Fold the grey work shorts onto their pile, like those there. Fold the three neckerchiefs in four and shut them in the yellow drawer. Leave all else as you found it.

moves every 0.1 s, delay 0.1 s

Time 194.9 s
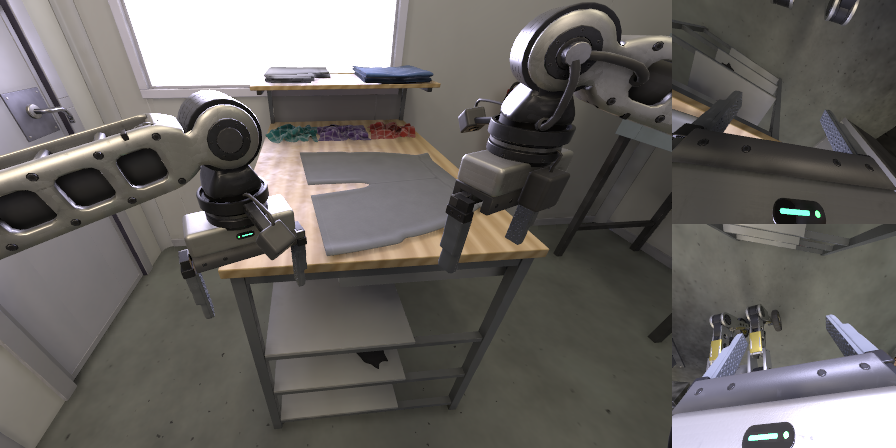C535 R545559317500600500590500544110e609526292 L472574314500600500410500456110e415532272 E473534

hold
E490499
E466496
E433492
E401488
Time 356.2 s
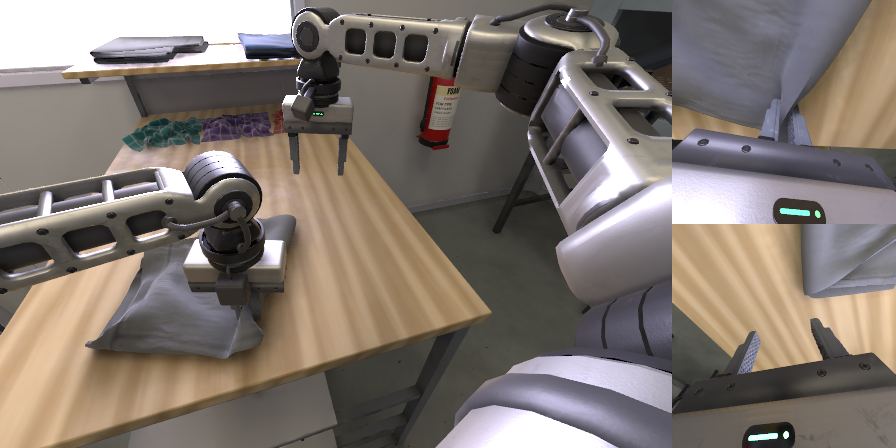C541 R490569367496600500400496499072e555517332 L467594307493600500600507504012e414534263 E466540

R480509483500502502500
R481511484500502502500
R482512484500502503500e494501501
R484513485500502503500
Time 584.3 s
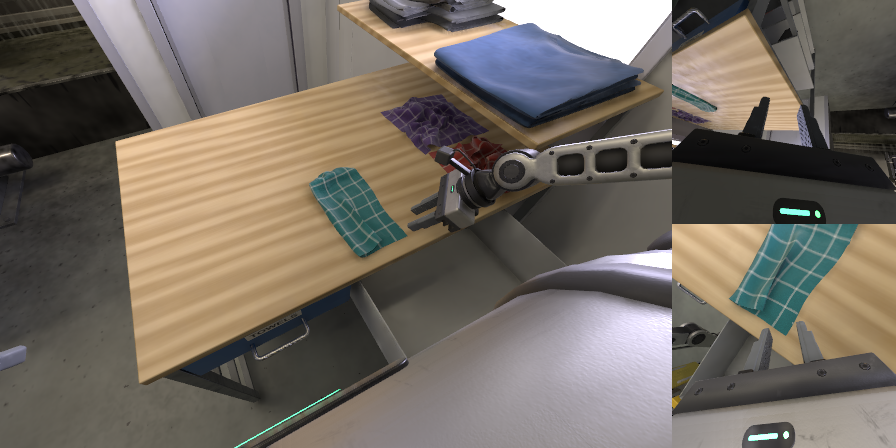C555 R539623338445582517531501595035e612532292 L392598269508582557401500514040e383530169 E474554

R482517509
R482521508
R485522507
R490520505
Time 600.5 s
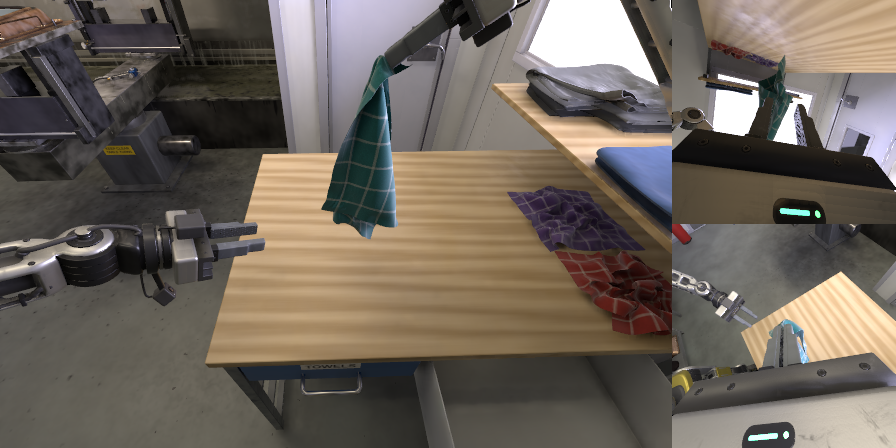C546 R516528348428565525533499595002e592540293 L467590329584533543454500589031e374547256 E500546

R500500494499490498500 L504501499501507498500
R500500496499492499500 L503501499501505499500
R500500498499495500500 L502502499501504500500
R500500498 L502501499500502500500
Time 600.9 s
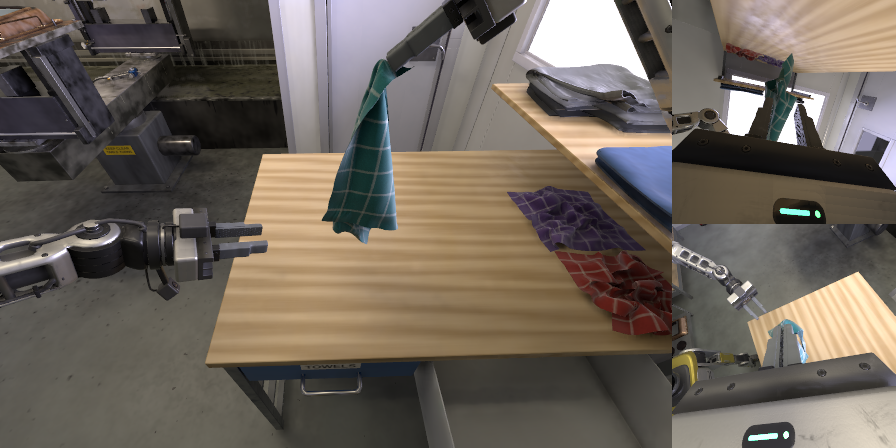C546 R516529345427567515520500598002e590539295 L468590328588531535463500593031e375549258 E500546

R500500499500499500500
hold
hold
hold
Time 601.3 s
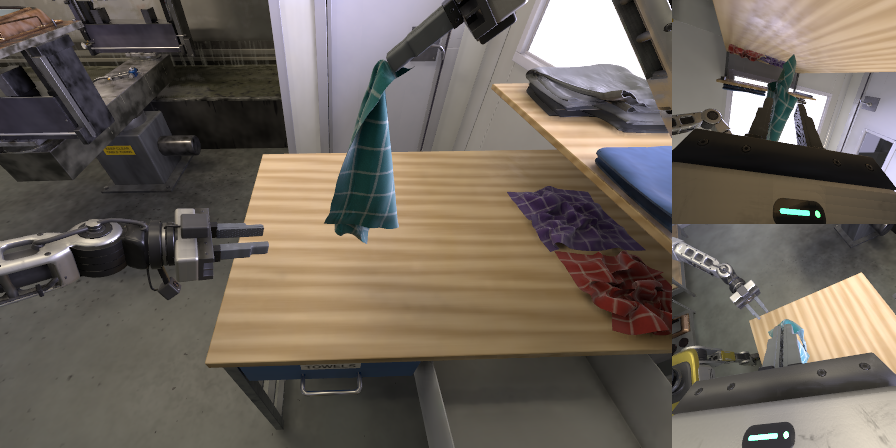C546 R516528345427567513518500598002e590539295 L469591328589531534464500593031e375549258 E500546

hold
hold
hold
hold
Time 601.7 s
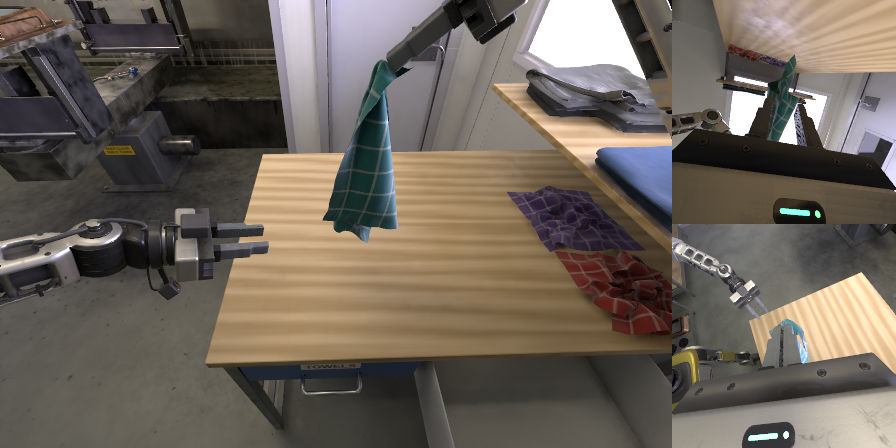C546 R516528345427567514518500598002e590539295 L469591328589531534464500593031e375549258 E500546

hold
hold
hold
hold
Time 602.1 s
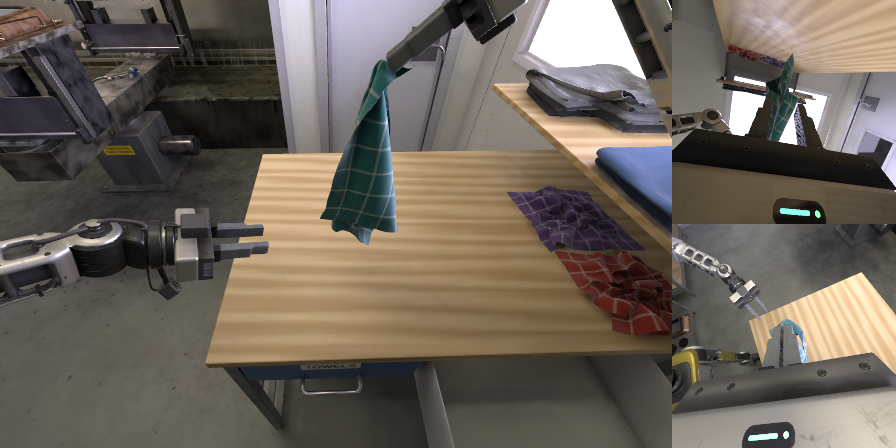C546 R516529345427567514518500598002e590539295 L469591328589531534464500593031e375549258 E500546

hold
L505497504500502500500
L510494508500504500497
L516491511500507500500
L520490513500509500500
